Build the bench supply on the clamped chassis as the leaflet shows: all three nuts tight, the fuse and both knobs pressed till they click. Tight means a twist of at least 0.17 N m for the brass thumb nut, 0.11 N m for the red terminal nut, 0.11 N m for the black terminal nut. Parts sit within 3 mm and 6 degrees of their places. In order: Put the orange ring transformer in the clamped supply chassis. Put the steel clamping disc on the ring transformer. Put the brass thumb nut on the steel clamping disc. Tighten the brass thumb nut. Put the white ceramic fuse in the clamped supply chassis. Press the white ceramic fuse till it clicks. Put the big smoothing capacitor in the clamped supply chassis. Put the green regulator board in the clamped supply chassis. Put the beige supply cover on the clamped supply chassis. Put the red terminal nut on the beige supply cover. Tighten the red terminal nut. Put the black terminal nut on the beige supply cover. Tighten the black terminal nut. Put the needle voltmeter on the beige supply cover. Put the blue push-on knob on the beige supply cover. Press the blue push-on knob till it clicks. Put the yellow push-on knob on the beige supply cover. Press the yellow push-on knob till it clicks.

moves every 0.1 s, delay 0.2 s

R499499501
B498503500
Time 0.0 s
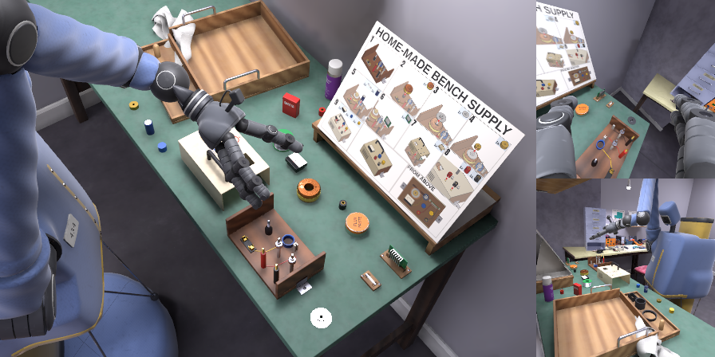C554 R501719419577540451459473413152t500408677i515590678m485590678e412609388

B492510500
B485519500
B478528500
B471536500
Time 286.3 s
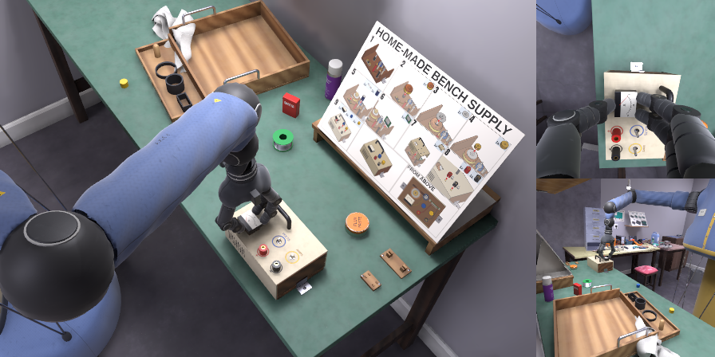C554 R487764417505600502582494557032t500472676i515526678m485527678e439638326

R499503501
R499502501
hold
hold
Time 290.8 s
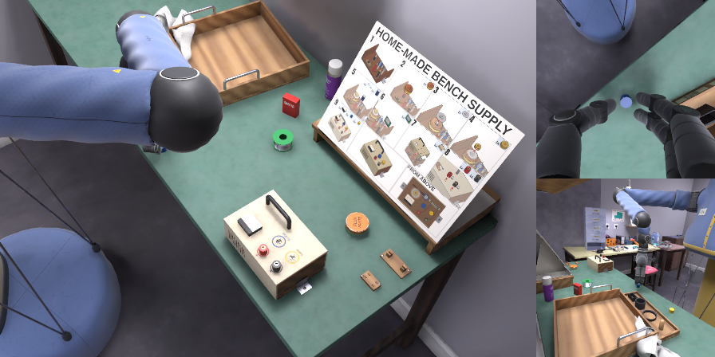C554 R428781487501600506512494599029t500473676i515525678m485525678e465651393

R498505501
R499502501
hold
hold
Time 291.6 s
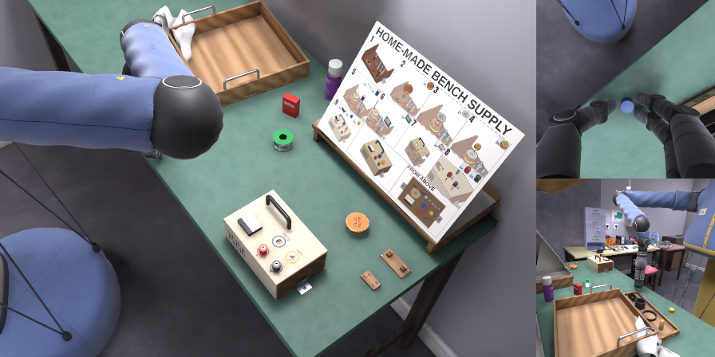C554 R428784487500600506512494599023t500476677i515522678m485521678e465653392

R499501501500500499500t500506497i500496498m500495498
Ri500495498m500494498
hold
hold
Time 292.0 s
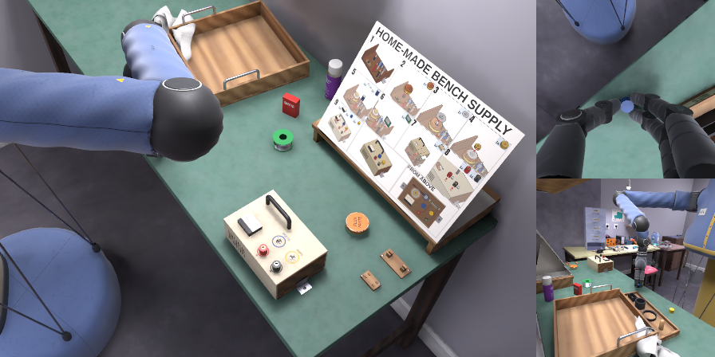C554 R428785487501600506512494599012t500482676i515516677m485516678e465653393

R499491500501501500500
R500481499501502499500
R504474494502504496500
R509473489503507494500
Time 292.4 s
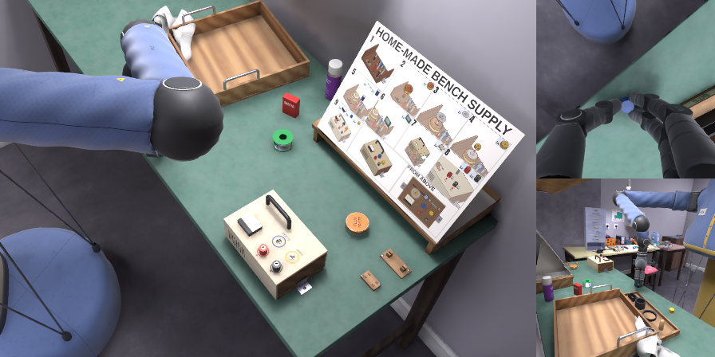C554 R428784487501600506513493599011t500482676i515515677m485515678e465653392

R517474479505510492500e494483463
R525476470507514489500e490485449
R531481463509517487500e487490444
R534485461509520485500
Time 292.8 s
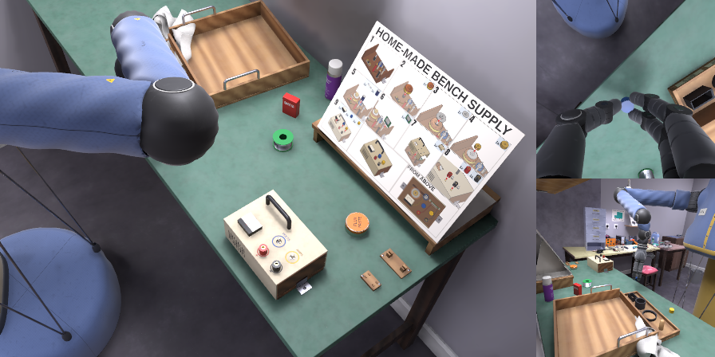C554 R434772481512599512524486596011t500482676i515515677m485515678e462644377

R536487460510522485500
R536490460510523487500
R536491460509523490500e479507447
R537491460508523492500e477501452
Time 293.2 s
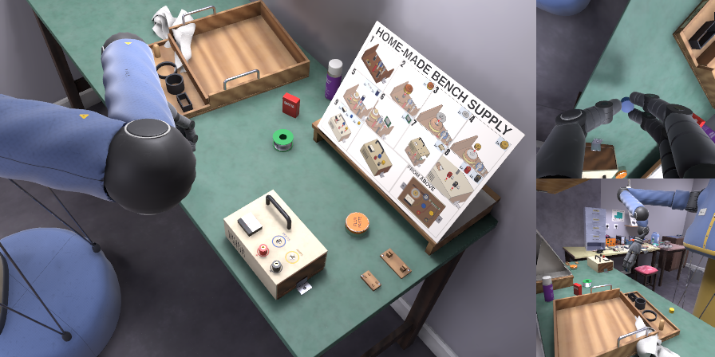C554 R450766464536592518546466582011t500482676i515515677m485515678e455644354

R537490460507524497500e476500454
R538489460507524502500e476498455
R538490460505523507500e476491461
R540489460504522510500
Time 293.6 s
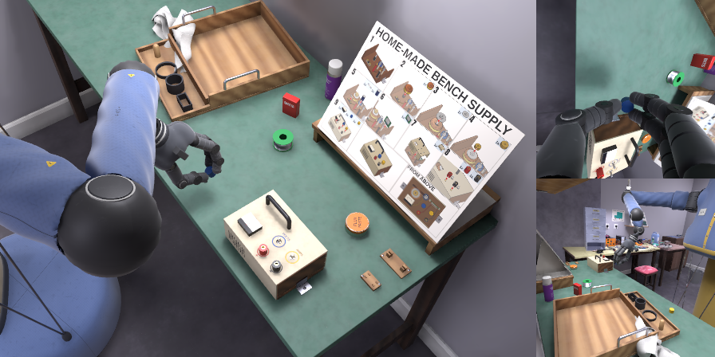C554 R466762446548587514567454558011t500482676i515515677m485515678e445643335

R540489461502522514500
R540489461501521517500
R540489461501520518500e492490491
R539490462500518518500e497490498
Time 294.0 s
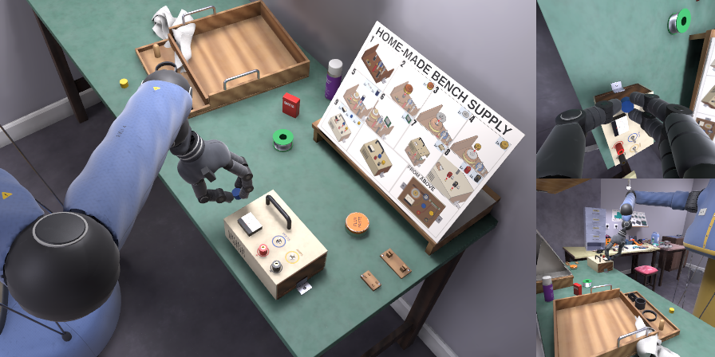C554 R480759431538592506586462533011t500482676i515515677m485515678e439640326

R533492468499514515500
R526496474499510511500
R520501480499507507500
R514505485499505505500
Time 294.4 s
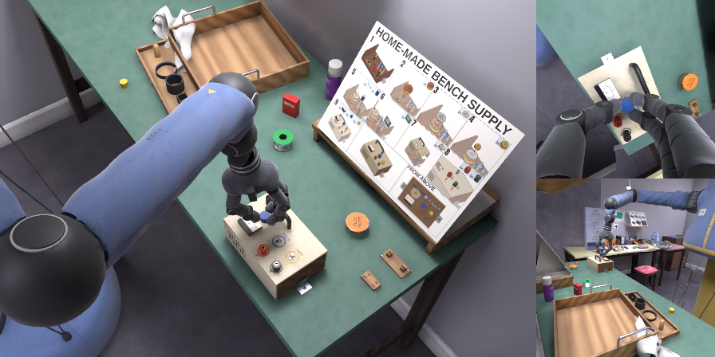C554 R497756413512599500599488507011t500482676i515515677m485515678e437636324

R507509493
R502511498499501501500
R499507501
hold
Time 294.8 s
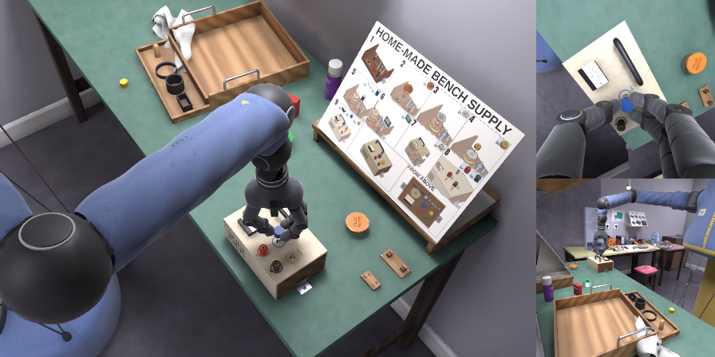C554 R502758407506600499600494501011t500482676i515515677m485515678e438637325

hold
hold
hold
R499500500
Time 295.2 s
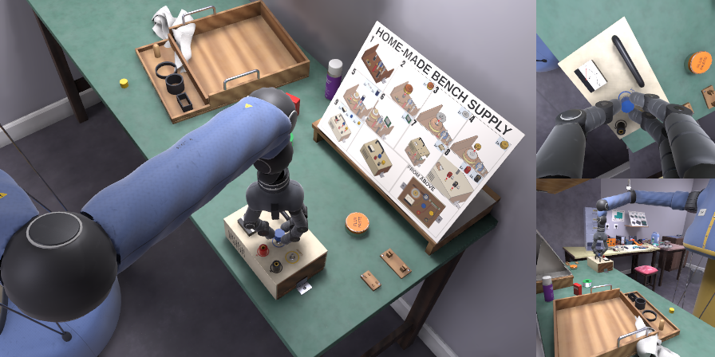C554 R502760407505600498600495501011t500482676i515515677m485515678e439639326

R499502500
R499502500
hold
R498500501
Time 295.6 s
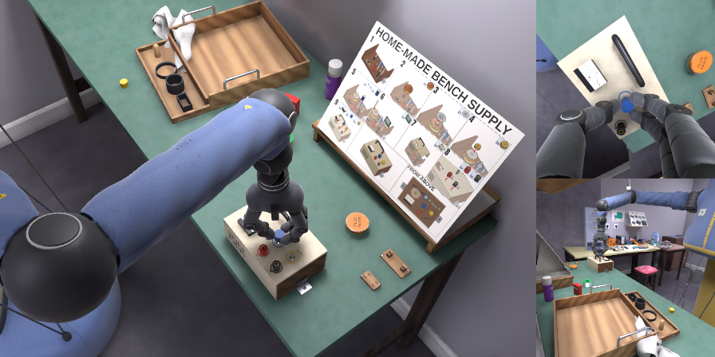C554 R502761407505600498600495501011t500482676i515515677m485515678e439639326

R498500501
R499500501
R499500500m500494498
R499501500e501500501
